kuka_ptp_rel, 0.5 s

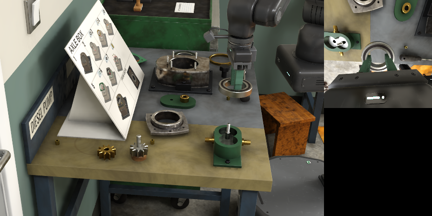R joints -53 44 73 0 63 54, 451 413 967, 0 0 -100, -2 -100 0, 40. Torso joints 475. Base. Camera 775 1700 1608, -8 -87 -48, -100 8 2

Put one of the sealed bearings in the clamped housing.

PTP_REL {A1 10.49, A2 -4.73, A3 4.78, A4 0.11, A5 -0.06, A6 -6.81}
GRIP(53.1)
